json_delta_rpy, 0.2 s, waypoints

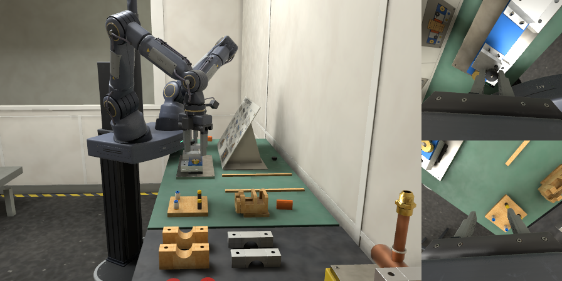R 476 -312 161, 0 0 -100, 97 -22 0, 62. L 267 7 100, 0 0 -100, -52 -86 0, 24. Base. Camera 1017 -1212 449, -46 86 -24, 88 47 0

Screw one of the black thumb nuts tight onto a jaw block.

{"right": {"position": {"x": -0.2, "y": -0.2, "z": 0.1}}, "left": {"position": {"x": -0.2, "y": -0.2, "z": -0.5}, "rotation": {"roll": 0.0, "pitch": 0.1, "yaw": -28.5}, "grip": 0.00}, "base": {"forward": 0.0, "left": 0.1, "turn_left": 0.0}}
